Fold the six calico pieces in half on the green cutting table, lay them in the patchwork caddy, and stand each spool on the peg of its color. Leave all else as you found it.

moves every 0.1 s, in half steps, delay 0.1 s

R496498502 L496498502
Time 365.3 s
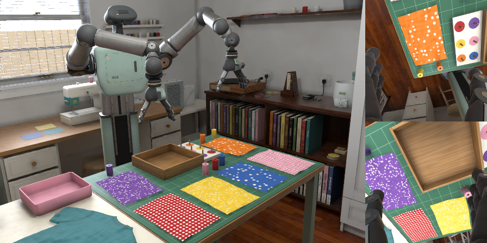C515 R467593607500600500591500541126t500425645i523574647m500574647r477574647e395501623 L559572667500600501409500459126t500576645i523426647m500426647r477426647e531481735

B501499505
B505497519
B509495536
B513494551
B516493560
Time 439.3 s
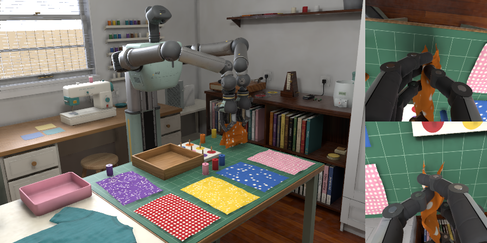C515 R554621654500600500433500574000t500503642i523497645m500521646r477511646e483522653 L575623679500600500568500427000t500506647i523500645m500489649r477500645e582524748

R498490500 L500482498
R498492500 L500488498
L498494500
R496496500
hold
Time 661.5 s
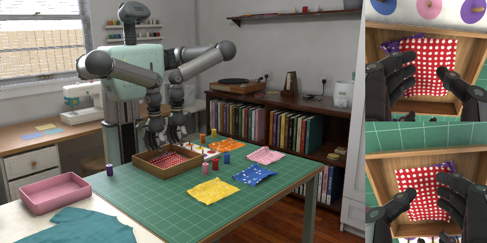C515 R467628603500600500432500574029t500477645i523522646m500523646r477524646e419525557 L491629627500600500567500426029t500524645i523477646m500477646r477477646e550525655

R545494438r500500501 L547494438t500499500
R543496438t500504500i500499500m500499500r500499500 L545496438t500496499i500502500m500502500r500502500
R541496439t500500501 L543496438t500500501i500501500m500501500r500501500
R539498439t500501500 L539496439t500499500
R537498439t500498500r500498500 L539498437t500501500e488494487
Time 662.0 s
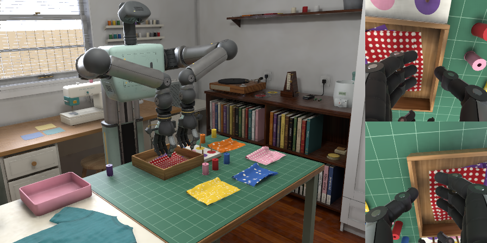C515 R479627586500600500432500574025t500479645i523521646m500522646r477522646e419524557 L503628610500600500567500426026t500522645i523479646m500479646r477479646e551524656

R537500437 L539500437
R539502435t500499500r500499500 L541502435
R539504435e523500509 L536504433
R537506435 L537504435
R535506437 L535506437
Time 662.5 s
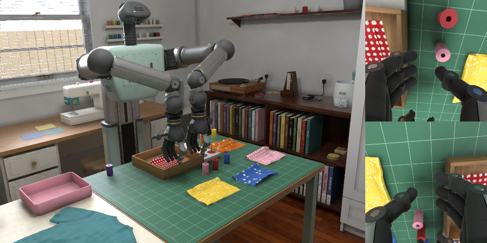C515 R490628566500600500432500574026t500477645i523521646m500521646r477521647e423524559 L515630590500600500567500426026t500523644i523479646m500479646r477479646e546525650

R533508442 L535508439
R532508446 L532510444
R528512450 L530510450
R527518457 L527518458
R526524463 L526524463
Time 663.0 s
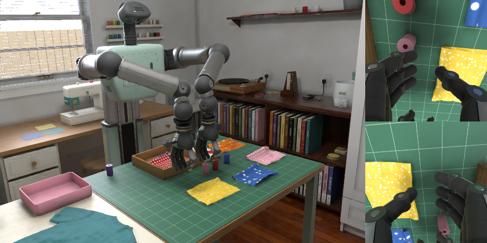C515 R499633552500600500432500574026t500477645i523521646m500521646r477521647e431528562 L524634576500600500567501426026t500523644i523479646m500479646r477479646e538529643

R521528469 L522526467
R517526476 L517528474
R512522484 L512522482
R509514491 L507516491
R504506498 L504506498
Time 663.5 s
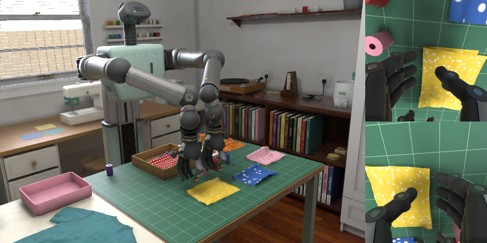C515 R503638546500600500432500574026t500477645i523521646m500521646r477521647e437534566 L527640570500600500567500426026t500523644i523479646m500479646r477479646e533535638

R500500500
hold
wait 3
R496506504500500502500 L498506504
R497514506 L498512504
R497522506 L497520506
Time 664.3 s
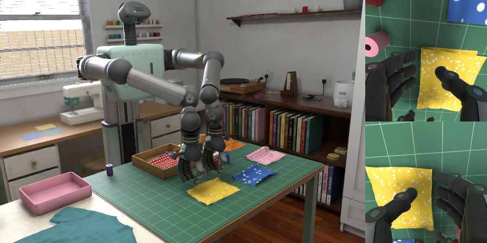C515 R503640547500600500432500573026t500477645i523521646m500521646r477521647e438536566 L528641570500600500567500426026t500523644i523479646m500479646r477479646e532536638

R496526504 L497526506
R496526504 L496528504
R498524504 L498524502
R496522504 L498522504
R496520502 L500518504
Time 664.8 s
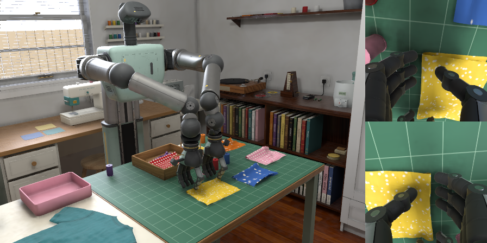C515 R503647547500600500432500574026t500477645i523521646m500521646r477521647e439540567 L527648570500600500567500426026t500523644i523479646m500479646r477479646e531541637

R498512502 L500514502
R500508502 L498510502
R498504502
R498502502
L500500502t500500501
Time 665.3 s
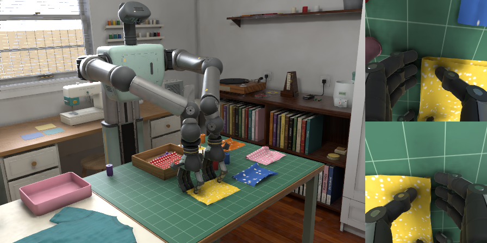C515 R503650547500600500432500574026t500478645i523521646m500521646r477521647e440542568 L527651570500600500567500426026t500523644i523478646m500479646r477479646e531542637

hold
hold
L498500504
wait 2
Rt500501500i500499500m500499500r500498500 Lt500498500i500501500m500501500r500501500
Rt500505500i500496500m500496500r500495500 Lt500495500i500504500m500505500r500505500
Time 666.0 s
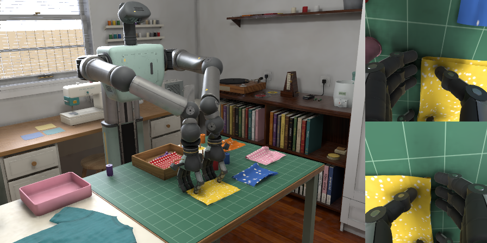C515 R503650547500600499432500574026t500478645i523520646m500521646r477520646e440542568 L527651570500600499567499426025t500522645i523479646m500479646r477479646e531542637

hold
R498500502t500505500i500496500m500496500r500495500 Lt500495500i500504500m500505500r500505500
Rt500505500i500496500m500496500r500495500 Lt500495500i500504500m500505500r500505500
Rt500506500i500496500m500496500r500495500 Lt500495500i500504500m500505500r500505500
Rt500501500i500496500m500496500r500495500 Lt500495500i500504500m500505500r500505500
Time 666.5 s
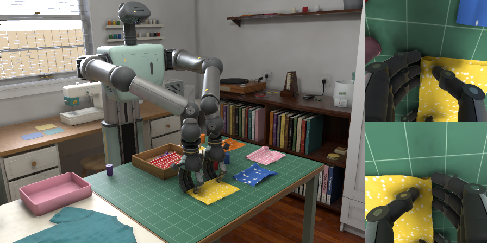C515 R503650547500600499432501574017t500481646i523515646m500516646r477513647e440542568 L527651570500600499567499426013t500517645i523484646m500486647r477486647e531542637

Ri500495500m500495500r500495500 Lt500494500i500504500m500505500r500505500
Rr500495500 Lt500495500i500504500m500505500r500505500
Ri500495500m500495500r500495500 Lt500494500i500504500m500505500r500505500
Ri500495500m500495500r500495500 Lt500494500i500504500m500505500r500505500
Ri500495500m500495500r500495500 Lt500494500i500504500m500506500r500505500
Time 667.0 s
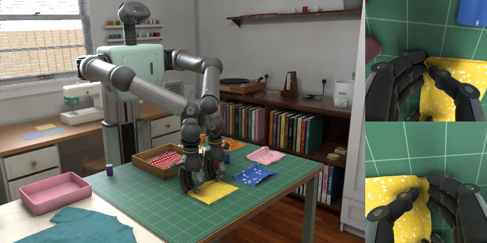C515 R503650547500600499432500574011t500481645i523509647m500509647r477507647e440542568 L527651570500600499567500426002t500511645i523490646m500491647r477493647e531542637

Ri500495500m500495500r500495500 Lt500494499i500505500m500507499r500506499
Ri500495500m500495500r500495500 Lt500498499i500505500m500508498r500506499
Ri500495500m500495500 Lt500499499i500505500m500503498
Ri500495500m500494500 Li500505500r500504500
Rt500506498i500499499m500498499r500497499 Lt500498499i500502500m500504499r500501500
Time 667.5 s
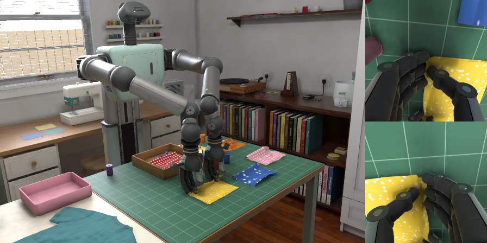C515 R503650547500600499432500574006t500480646i523501647m500504648r477502647e440542568 L527651570500600500567500426000t500510645i523497647m500492647r477497647e531542637

Rt500510497i500498498m500497498r500496498 Lt500495498i500500499m500506498r500502499
Rt500511496i500498498m500496497r500495497 Lt500492497i500501499m500507498r500504498
Lt500490496i500502499m500508497
Rt500506498 Li500502499r500504498
R500500500r500497499
hold
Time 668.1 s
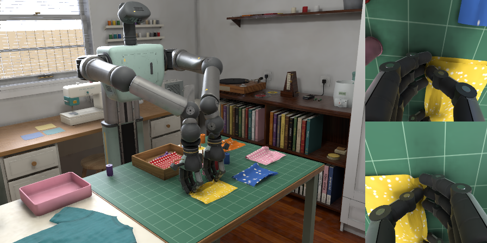C515 R503650547500600500432500573000t500488643i523499645m500504646r477499646e440542568 L527651570500600500567500426000t500508645i523499645m500492648r477499646e531542637

R500500500 L498502504
hold
R500500498i500499500
Rm500495498
R500500500
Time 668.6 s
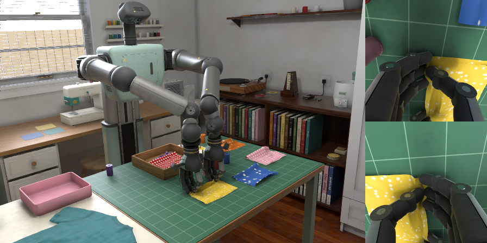C515 R503650547500600500432500573000t500488643i523499645m500504647r477499646e441543568 L527651570500600499567500426000t500508645i523499645m500492648r477499646e531542637

hold
hold
Rr500497499 L498500504500498500500
R498498500500498498500t500504499 L498500504500496500500t500491496r500503499
R498496500500494498500 L500498504500494500500
R498494500500492500500i500499500 L500494502500492500500
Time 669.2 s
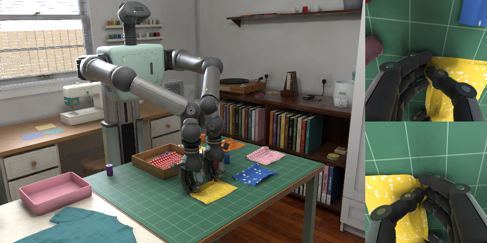C515 R504650547500600500431500573000t500489643i523499645m500504647r477498646e440542568 L527651571500600499569500427000t500508645i523499645m500492648r477500646e532542637

R500492500502494500500m500494498 L500492502498492502500
R500490502502494498500t500504499 L500490502498494502500
R498488502i500499500 L500488500m500509497
R498486500 L498486500
R500486500m500494498 L500486500498500500500
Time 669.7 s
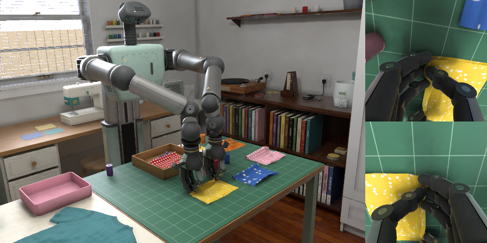C515 R504648546501600501428500569000t500490643i523498645m500503647r477496645e439540567 L527649570499600499572500431000t500508645i523499645m500492648r477501645e533541638

R504486500502500500500i500499500 L502486498
R506484497 L506486497
R504482496502500498500t500504498 L505484495500500502500
R504484498m500493497 L505484495
R504486498 L505484495498502500500
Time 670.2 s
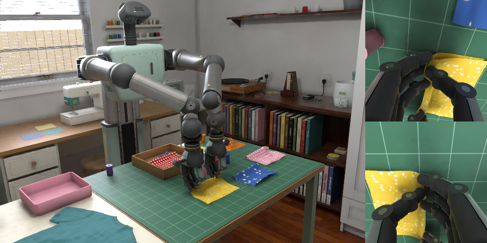C515 R505644545502600502428500569000t500490643i523497645m500503647r477496645e439539567 L529645568498600498572500431000t500508645i523499645m500491648r477501645e533539638

R504488500500502500500 L504488498
R502490500 L502492500
L500494502
hold
hold
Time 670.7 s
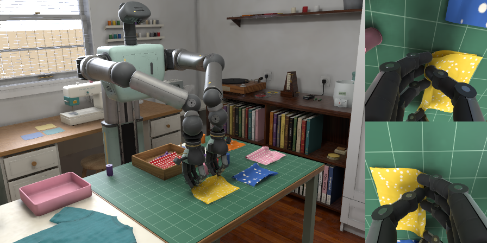C515 R506642544502600502428500570000t500490643i523497645m500503647r477496645e440538568 L529643568498600497572500430000t500508645i523499645m500491648r477501645e533538638

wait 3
R496498502 L498500504
hold
L498498504
hold
hold
R498498502m500494498
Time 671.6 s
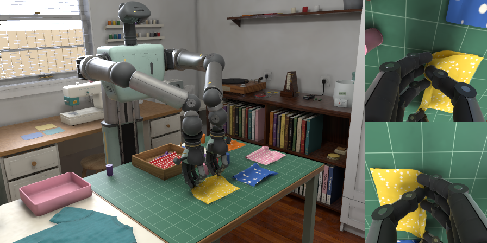C515 R506642544502600502428500570000t500490643i523497645m500503647r477496645e440538568 L529643568498600497572500430000t500508645i523499645m500491648r477501645e533538638

Rt500499500i500507501m500500499r500507501
R498498500498500500500t500490502i500517502m500511500r500517502
R500500500t500484501i500521501m500516499r500521501
R500500500498500502500t500485502i500523501m500520500r500523501
R500500500t500490501
R500500502
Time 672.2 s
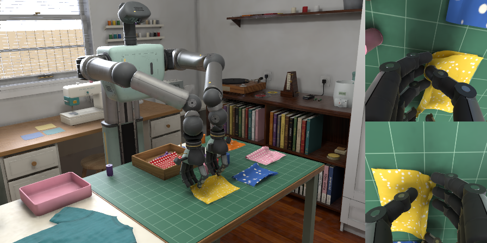C515 R506642544501600501428500570029t500476645i523522647m500522647r477521647e442538569 L529643568498600497572500430000t500508645i523499645m500491648r477502645e533538638

R500500502498502502500
R498502500r500502500
R498502500498500500500
R498502500
R498502502
